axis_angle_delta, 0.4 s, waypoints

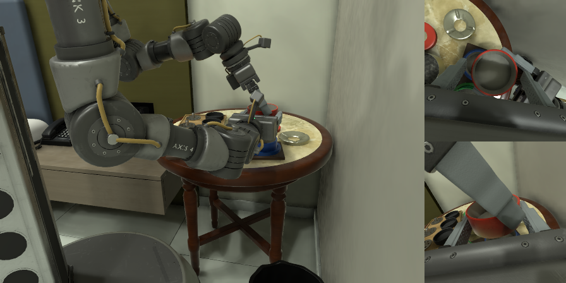R 496 -8 269, 72 69 0, 69 -72 0, 78. L 493 -10 297, 46 -19 -87, -38 -93 0, 96. Base. Camera 56 -697 532, 36 85 -38, 91 -40 -4

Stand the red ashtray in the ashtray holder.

right position: 0.0 0.0 0.0; gripper: 6.8
left position: 0.1 0.0 -0.8; rotation: -0.98 -0.11 -0.18 0.1
base: 0.0 0.0 0.0
